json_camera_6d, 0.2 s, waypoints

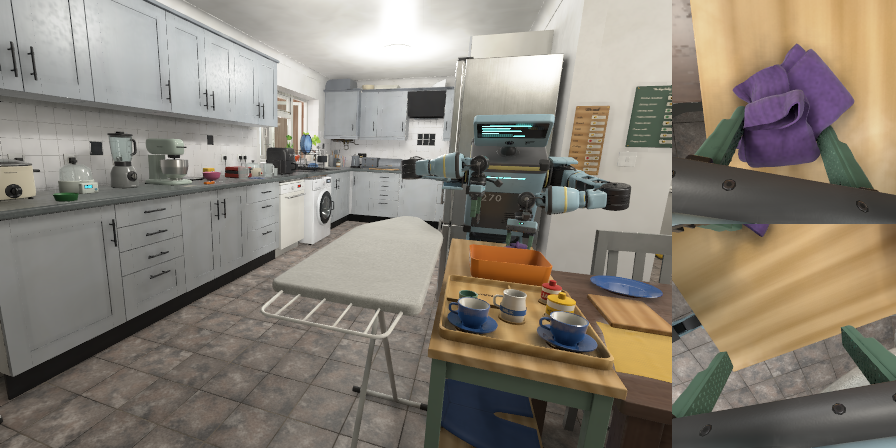R 602 -50 1526, -2 98 19, -49 16 -85, 110. L 774 105 1501, -20 98 -4, -81 -14 57, 70. Base. Camera 1207, 3 -98 -20
{"right": {"position": [0.602, -0.050, 1.526], "rotation": [0.869, 0.116, -0.482, -0.495, 0.157, -0.855], "gripper": 0.110}, "left": {"position": [0.774, 0.105, 1.501], "rotation": [-0.550, -0.150, -0.822, -0.811, -0.140, 0.568], "gripper": 0.070}, "base": [0.000, 0.000, 0.000]}

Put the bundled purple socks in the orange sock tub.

{"right": {"position": [0.602, -0.050, 1.526], "rotation": [0.869, 0.116, -0.482, -0.495, 0.157, -0.855], "gripper": 0.110}, "left": {"position": [0.774, 0.105, 1.501], "rotation": [-0.550, -0.150, -0.822, -0.811, -0.141, 0.568], "gripper": 0.060}, "base": [0.000, 0.000, 0.000]}
